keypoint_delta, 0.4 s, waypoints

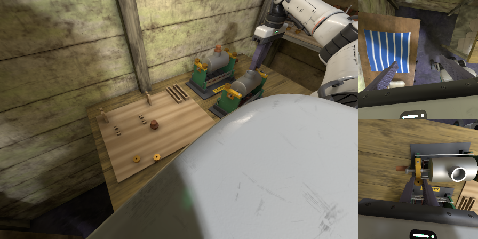R 348 363 622, 0 100 0, -85 0 -52, 25. L -561 232 -88, 0 100 0, 69 0 72, 128. Base. Head -46 50. Camera 527, 0 77 64, 100 0 0

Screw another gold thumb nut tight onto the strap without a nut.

R499500500514499507488499492 L500500500 B500500500 E502500
